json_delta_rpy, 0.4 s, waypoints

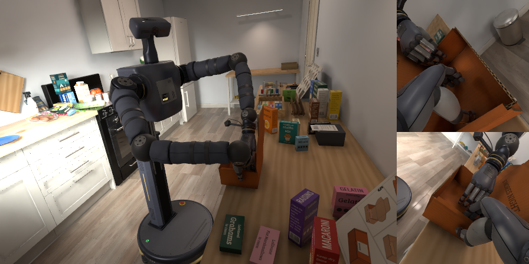R 566 -165 908, -3 15 -99, -23 96 15, 4, tips 16 38 123, 20 57 124, 4 57 123, -12 57 121, -28 58 109. L 530 -23 877, 10 1 -100, -15 99 -1, 69, tips 15 -4 124, 20 -88 125, 4 -89 125, -12 -90 122, -28 -92 108. Base. Camera 842 -834 1401, -52 77 -38, 85 52 -10

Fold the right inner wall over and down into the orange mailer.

{"right": {"position": {"x": 3.4, "y": 3.2, "z": -7.4}, "rotation": {"roll": -11.9, "pitch": -2.8, "yaw": -0.3}, "grip": 0.00, "thumb": {"thumb_x": -2.0, "thumb_y": 19.9, "thumb_z": -8.0}, "index": {"index_x": -0.3, "index_y": -8.8, "index_z": -3.4}, "middle": {"middle_x": 1.0, "middle_y": -7.2, "middle_z": -4.2}, "ring": {"ring_x": 0.4, "ring_y": -3.6, "ring_z": -1.4}, "little": {"little_x": 0.1, "little_y": -1.2, "little_z": -0.3}}, "left": {"position": {"x": -0.6, "y": 1.5, "z": -10.1}, "rotation": {"roll": -0.3, "pitch": 0.4, "yaw": -0.3}, "grip": 0.71, "thumb": {"thumb_x": 0.9, "thumb_y": -0.8, "thumb_z": 0.3}, "index": {"index_x": 0.9, "index_y": -1.4, "index_z": 1.0}, "middle": {"middle_x": 0.0, "middle_y": 0.3, "middle_z": 0.0}, "ring": {"ring_x": 0.0, "ring_y": -0.2, "ring_z": 0.0}, "little": {"little_x": 0.0, "little_y": 0.4, "little_z": -0.3}}, "base": {"forward": -0.1, "left": 0.0, "turn_left": 0.0}}
